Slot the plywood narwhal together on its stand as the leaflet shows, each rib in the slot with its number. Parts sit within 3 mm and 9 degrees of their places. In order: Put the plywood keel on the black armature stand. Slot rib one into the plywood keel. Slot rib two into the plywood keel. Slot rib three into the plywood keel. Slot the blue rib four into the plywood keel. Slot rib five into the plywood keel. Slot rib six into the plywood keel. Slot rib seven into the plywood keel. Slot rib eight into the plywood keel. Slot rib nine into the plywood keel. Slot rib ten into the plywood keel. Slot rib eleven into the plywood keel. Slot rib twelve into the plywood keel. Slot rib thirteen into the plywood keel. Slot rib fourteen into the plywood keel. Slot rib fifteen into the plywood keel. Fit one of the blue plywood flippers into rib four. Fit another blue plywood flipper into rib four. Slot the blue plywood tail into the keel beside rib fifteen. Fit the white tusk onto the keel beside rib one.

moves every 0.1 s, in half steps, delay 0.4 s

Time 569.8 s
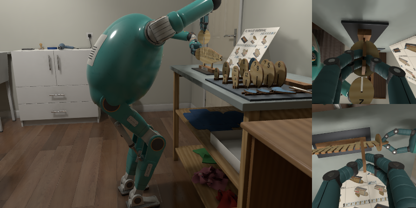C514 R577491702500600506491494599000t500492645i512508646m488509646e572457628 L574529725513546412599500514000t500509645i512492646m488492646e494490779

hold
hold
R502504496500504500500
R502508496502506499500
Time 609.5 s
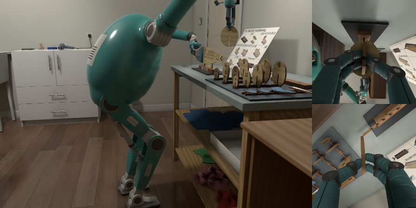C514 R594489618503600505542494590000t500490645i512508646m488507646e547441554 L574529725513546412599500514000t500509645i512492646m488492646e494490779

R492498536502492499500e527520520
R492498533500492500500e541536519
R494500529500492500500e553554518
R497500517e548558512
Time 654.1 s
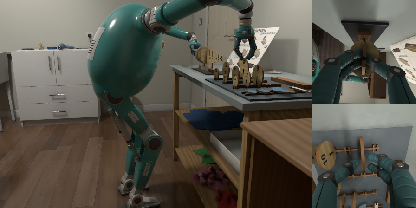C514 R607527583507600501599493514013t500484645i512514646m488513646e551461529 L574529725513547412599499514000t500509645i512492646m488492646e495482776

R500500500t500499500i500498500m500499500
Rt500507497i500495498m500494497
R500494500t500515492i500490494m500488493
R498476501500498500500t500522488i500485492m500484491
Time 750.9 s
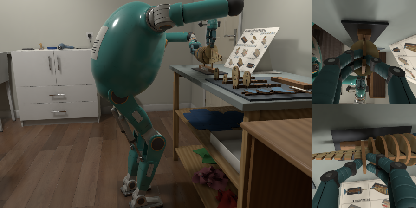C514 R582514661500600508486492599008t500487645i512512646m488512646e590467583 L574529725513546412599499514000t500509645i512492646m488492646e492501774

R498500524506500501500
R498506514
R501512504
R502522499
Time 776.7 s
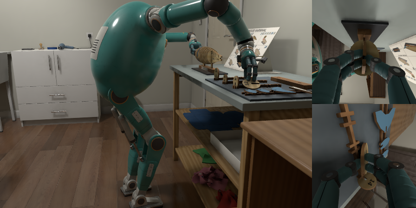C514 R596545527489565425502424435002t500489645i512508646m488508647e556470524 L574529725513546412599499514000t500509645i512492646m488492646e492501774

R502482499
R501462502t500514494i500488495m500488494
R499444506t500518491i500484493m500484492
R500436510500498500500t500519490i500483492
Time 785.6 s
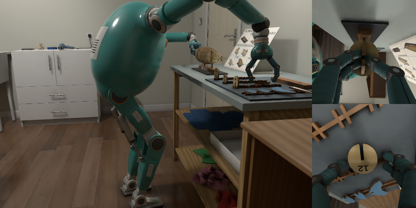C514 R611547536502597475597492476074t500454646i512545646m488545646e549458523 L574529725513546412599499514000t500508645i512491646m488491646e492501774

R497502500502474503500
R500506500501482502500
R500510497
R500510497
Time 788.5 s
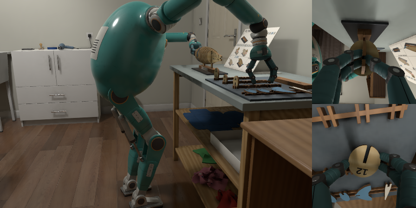C514 R611547536506597478600496507056t500463645i512537647m488535647e547455523 L574529725513546412599499514000t500508645i512491646m488491646e492501774

R526488528506550495500
R526488528505550496500
R527490527505550496500
R527492527506550495500
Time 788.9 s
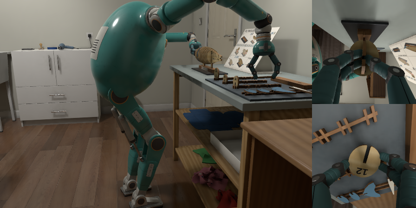C514 R615543540502598480598494479056t500463645i512537647m488535647e550460523 L574529725513546412599499514000t500508645i512491646m488491646e492501774

R526494528506550495500e526520516
R526496528505550496500e529520519
R528498529504548495500e526520518
R528502529504548495500
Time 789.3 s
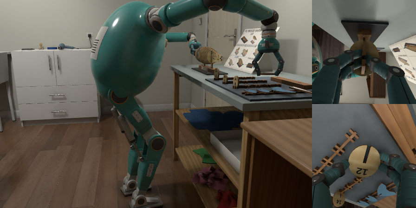C514 R622541547498599484580492440056t500463645i512537647m488535647e557468526 L574529725513546412599499514000t500508645i512491646m488491646e492501774

R528500529506550495500
R527500527506550495500
R527500527506550495500
R526500528506550495500
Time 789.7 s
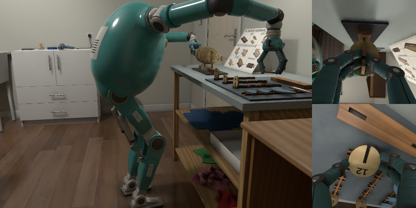C514 R628540553496599489552492415056t500463645i512537647m488535647e563472530 L574529725513546412599499514000t500508645i512491646m488491646e492501774

R526502528505550496500
R523502525505546496500
R520506520505540496500
R512514513503524498500
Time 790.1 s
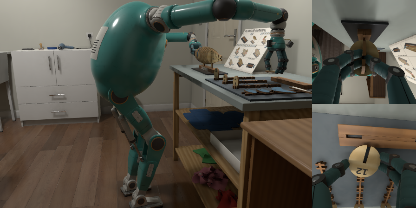C514 R633540559496600494521495402056t500463645i512537647m488535647e567475533 L574529725513546412599499514000t500508645i512491646m488491646e492501774

R506520508
R502516503
hold
hold
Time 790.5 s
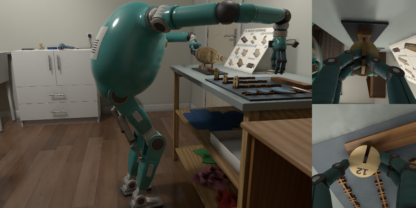C514 R639541565498600499485499401056t500463645i512537647m488535647e571479537 L574529725513546412599499514000t500508645i512491646m488491646e492501774

Li500517491
hold
R502502499496502501500
R503506498494502502500
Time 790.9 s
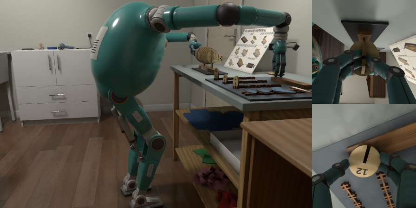C514 R639544565498600499484499401056t500463645i512537647m488535647e571480538 L574529725513546412599499514000t500508645i512491646m488491646e492501774

R504510499492500503500
R503510498492500503500
R502508499496500501500
R500506500
R498506501
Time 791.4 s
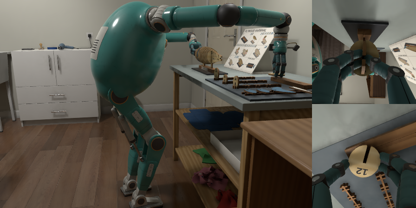C514 R640545565497600495483495402056t500463645i512537647m488535647e572481539 L574529725513546412599499514000t500508645i512491646m488491646e492501774

R500506500
R500500500 L500500500
hold
hold
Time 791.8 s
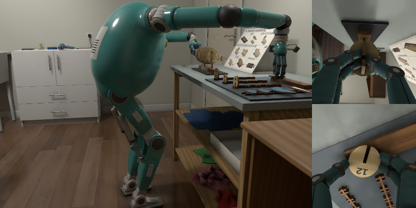C514 R640546565496600494483493402056t500463645i512537647m488535647e573482540 L574529725513546412599499514000t500508645i512491646m488491646e492501774

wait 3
Rt500514497i500489498m500489498
Rt500506499i500495499m500495499
Rt500499500i500501500m500501500
Rt500498500i500502500m500502500
Rt500497500i500503500m500503500
Rt500497500i500504500m500504500
Rt500496500i500504500m500505500
Ri500502500
Ri500501500
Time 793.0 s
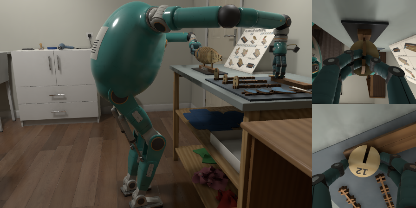C514 R640546565496600494483493402059t500461645i512538647m488537647e573482540 L574529725513546412599499514000t500508645i512491646m488491646e492501774

R500500500
hold
hold
hold
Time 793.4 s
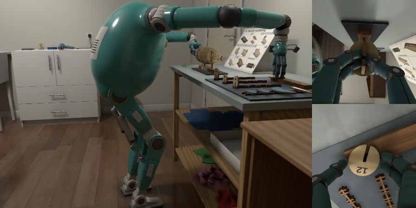C514 R640546565496600494483493402068t500457645i512542647m488542647e573482540 L574529725513546412599499514000t500508645i512491646m488491646e492501774

R499486498
R497470500t500503500i500498500m500497500
R495468504493490498500t500511500i500489500m500489500
R492480506487480492500t500512500i500488500m500488500
R490490507483472490500t500512500i500488500m500488500
R489496505481470491500t500512500i500488500m500488500
R489498505481470491500t500512500i500488500m500488500
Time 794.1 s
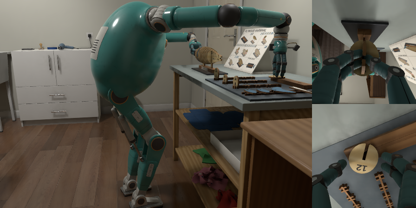C514 R640543565496600494483493402068t500457645i512542647m488542647e573481540 L574529725513546412599499514000t500508645i512491646m488491646e492501774

R489498505480470490500t500503500i500499500m500499500
R488498507480468490500t500506499i500495499m500495499
R488498507481470491500t500504500i500495500m500495500
R488498507481470491500t500506499i500494499m500495499
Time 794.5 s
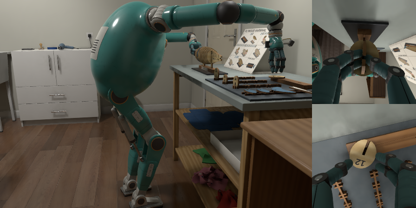C514 R638540566505598482501482402041t500471646i512529647m488528647e571478538 L574529725513546412599499514000t500508645i512491646m488491646e492501774

R489498505482470489500t500501500i500499500m500499500
R488498507482470489500t500502500i500498500m500498500
R488498507481470491500t500507498i500495499m500495499
R488498504481470491500t500499500i500499500m500501500
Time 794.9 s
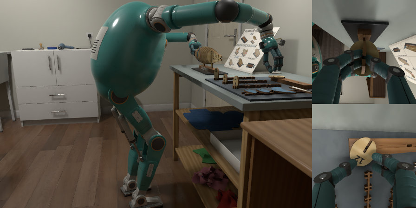C514 R636540567517594470521467408026t500479645i512522646m488522646e569477536 L574529725513546412599499514000t500508645i512491646m488491646e492501774

R488500504481468491500t500504499i500497499m500497499
R486500505480468490500t500497502i500501501m500501501
R488498507480470490500t500498501
R489498505483470490500
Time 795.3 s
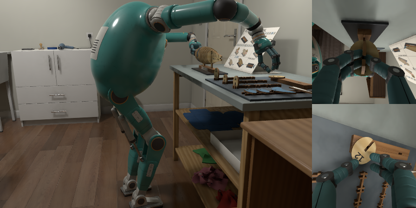C514 R633539568532587463538453421019t500482645i512518646m488518646e567475533 L574529725513546412599499514000t500508645i512491646m488491646e492501774

R490500503483470490500
R490502503480470490500
R491504504480470490500
R491510501484474492500
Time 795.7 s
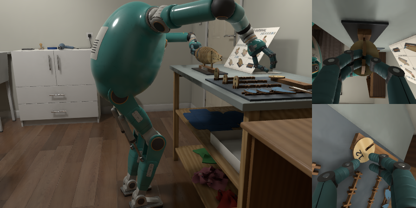C514 R631538569549578461552438442018t500482645i512517647m488518647e564473530 L574529725513546412599499514000t500508645i512491646m488491646e492501774

R493518500488480494500
R496526501492488496500
R500528500
R503518500
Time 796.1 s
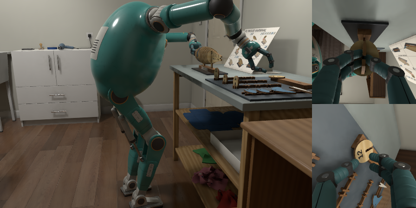C514 R629539570563568463558427464019t500481645i512518647m488518647e561472528 L574529725513546412599499514000t500508645i512491646m488491646e492501774

R502508499
hold
hold
Rt500502500i500498500m500498500
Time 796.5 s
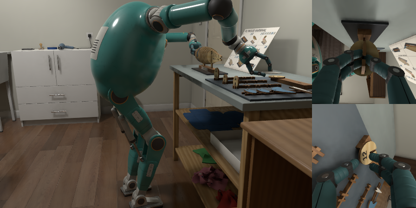C514 R629544570568565465558424472019t500481645i512518647m488518647e561475528 L574529725513546412599499514000t500508645i512491646m488491646e492501774

R503502500t500503499i500497499m500497499
R506506498500498500500t500501500i500499500m500498500
R508508497
R506508495500498500500
R505510496
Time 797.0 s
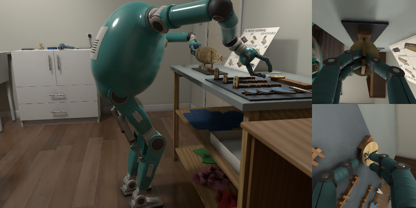C514 R629544570568565465558424471018t500482645i512517647m488517647e561475528 L574529725513546412599499514000t500508645i512491646m488491646e492501774

R506510498501498502500e503492500
R506508498e501494502 Le498504501
R508504497
R508500497
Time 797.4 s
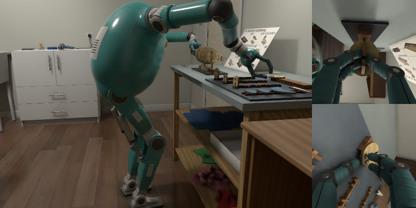C514 R630546569568565466559424472016t500483645i512516647m488516647e561476528 L574529725513546412599499514000t500508645i512491646m488491646e492501774

R508502497
R509500496
R509500496
R509500496
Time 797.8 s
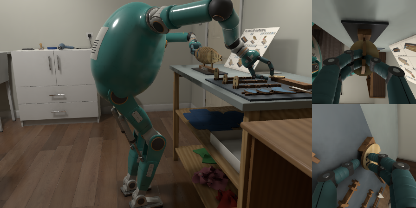C514 R631547569568565467559424472016t500483645i512516647m488516647e562475528 L574529725513546412599499514000t500508645i512491646m488491646e492502774

R509500496
R508500497
hold
hold
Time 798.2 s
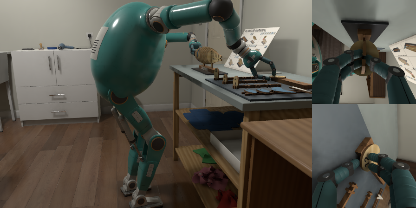C514 R633548568568566467559424472016t500483645i512516647m488516647e562476529 L574529725513546412599499514000t500508645i512491646m488491646e492502774

Rt500498500i500502500m500502500 Lt500482491m500518491
hold
hold
hold
